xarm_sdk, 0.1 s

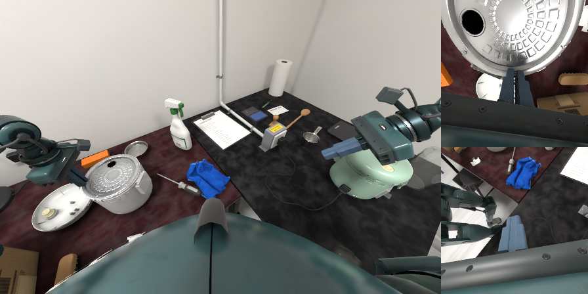R 336 -287 296, 11 70 -71, 99 -17 -1, 0. L 363 427 165, 0 0 -100, -99 -14 0, 4. Base. Head -2 47. Camera 109 -3 581, 68 -3 -74, -4 -100 0
right.set_servo_cartesian([335.7, -287.1, 295.6, -179.4, -44.9, 79.9])
right.set_gripper_position(0)
left.set_servo_cartesian([363.0, 427.1, 164.7, -179.9, 0.3, -81.8])
left.set_gripper_position(32)
base.move(0.0, 0.0, 0.0)
head.move(-2.5, 47.4)

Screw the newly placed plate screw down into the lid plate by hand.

right.set_gripper_position(24)
left.set_servo_cartesian([363.0, 427.0, 164.7, -180.2, 0.7, -110.1])
left.set_gripper_position(0)
